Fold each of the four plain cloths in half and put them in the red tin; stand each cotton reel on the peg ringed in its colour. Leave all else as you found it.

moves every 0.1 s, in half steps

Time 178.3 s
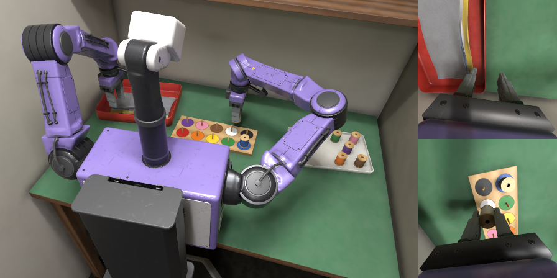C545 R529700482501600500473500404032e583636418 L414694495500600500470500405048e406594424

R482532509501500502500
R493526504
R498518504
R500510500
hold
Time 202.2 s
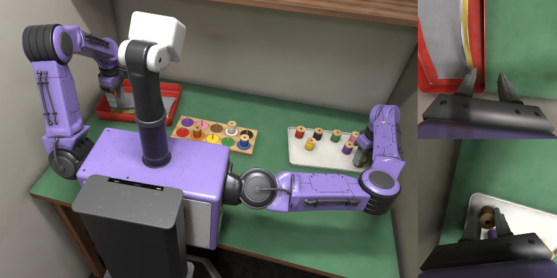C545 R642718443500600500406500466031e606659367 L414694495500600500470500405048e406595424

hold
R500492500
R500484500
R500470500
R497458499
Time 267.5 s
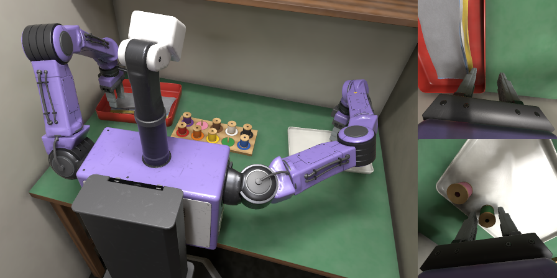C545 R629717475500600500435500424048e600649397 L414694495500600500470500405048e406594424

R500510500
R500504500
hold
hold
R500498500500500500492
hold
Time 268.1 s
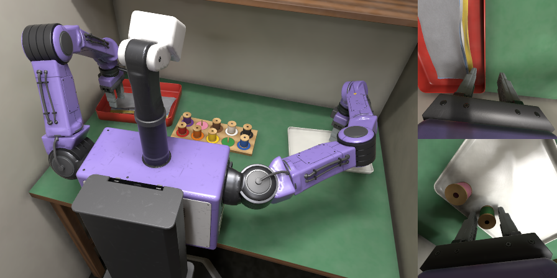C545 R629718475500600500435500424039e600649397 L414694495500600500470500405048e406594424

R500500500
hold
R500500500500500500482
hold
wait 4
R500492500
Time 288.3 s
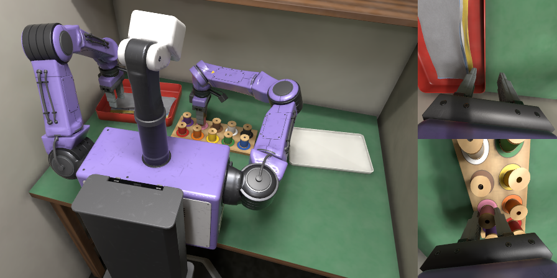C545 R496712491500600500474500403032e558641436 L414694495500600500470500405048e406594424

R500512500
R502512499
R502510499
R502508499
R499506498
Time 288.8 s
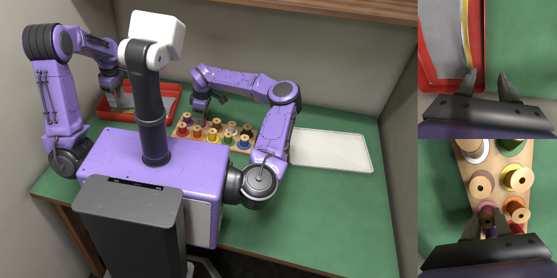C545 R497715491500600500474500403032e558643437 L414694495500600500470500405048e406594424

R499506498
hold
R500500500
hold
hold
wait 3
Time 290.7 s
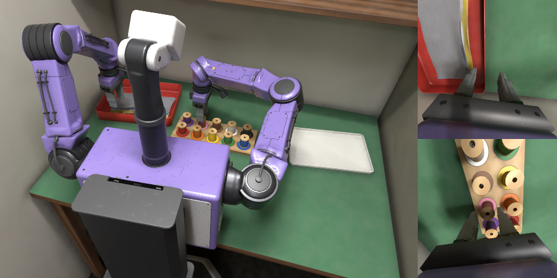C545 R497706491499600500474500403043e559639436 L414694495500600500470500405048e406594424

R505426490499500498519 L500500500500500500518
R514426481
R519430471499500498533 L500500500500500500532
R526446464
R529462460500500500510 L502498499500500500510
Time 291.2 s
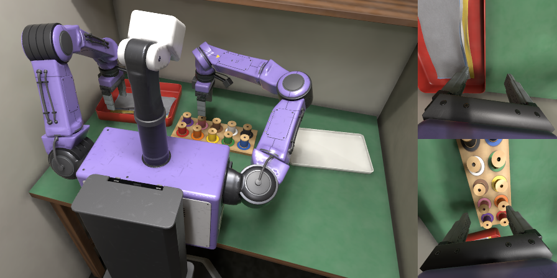C545 R500691485500600500474500403091e562631431 L414694495501600500470500405091e406594424

R528478463
R522486469500500500504 L500500500500500500503
R516494477
R512498485
hold
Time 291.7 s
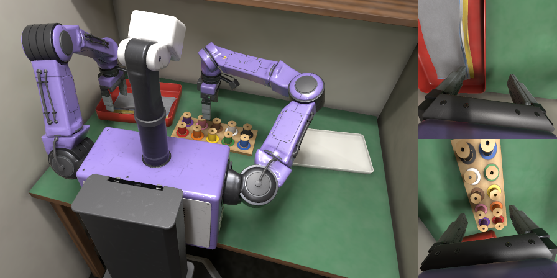C545 R505689480500600500474500403094e569629426 L414694495501600500470500405094e406594424

R502500496
hold
hold
B497500500
B488500500
B475500500
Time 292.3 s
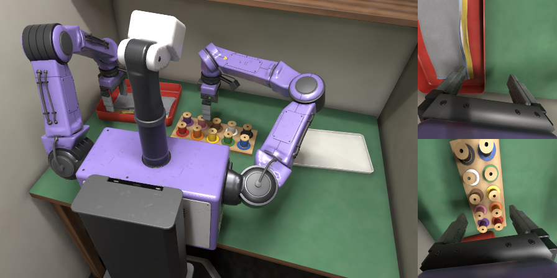C545 R505689478500600499474500403094e569629424 L414695494500600499470500405094e406594423

B461500501
L499494491 B449500502
B440500502
B435500501
B433500501
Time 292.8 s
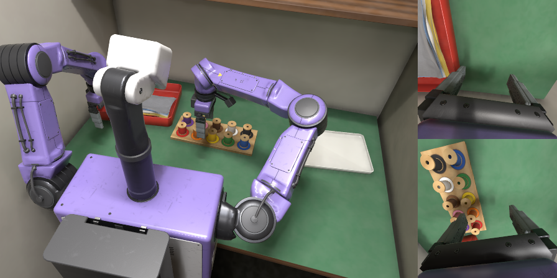C545 R499689452500600500474500403094e564629399 L409694468501600500470500405094e401594397

B434500501
B438500501
B445500501
B455500500
B467500500
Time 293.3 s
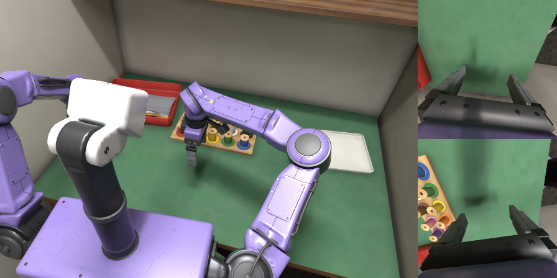C545 R493689423500600500474500403094e558629370 L403694438501600500470500405094e396594368

B481500500
hold
hold
hold
hold
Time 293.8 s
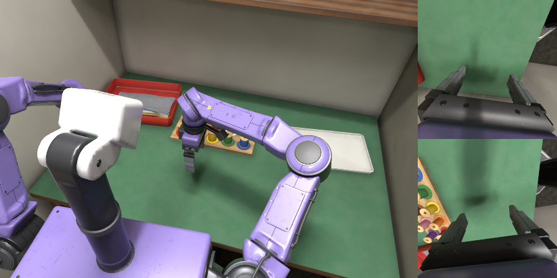C545 R493689419500600500474500403094e557629366 L402694434501600500470500405094e395594363

hold
hold
hold
hold
hold
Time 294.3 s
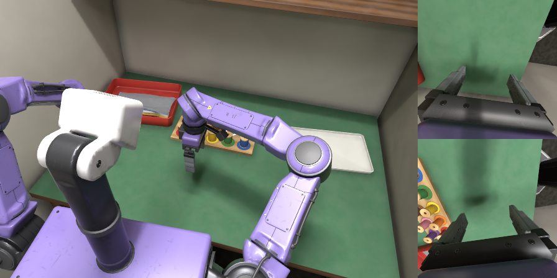C545 R493689419500600500474500403094e557629365 L402694434501600500470500405094e395594363

hold
hold
hold
hold
hold
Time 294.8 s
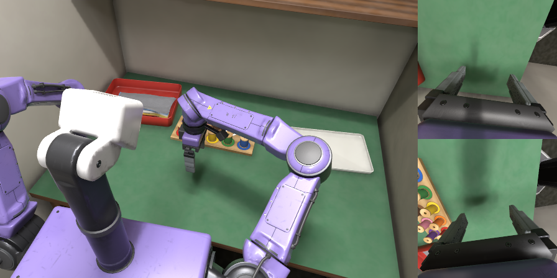C545 R493689419500600500474500403094e557629365 L402694434501600500470500405094e395594363

hold
hold
hold
hold
hold
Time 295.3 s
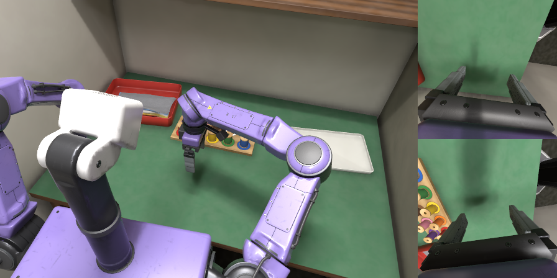C545 R493689419500600500474500403094e557629365 L402694434501600500470500405094e395594363

done
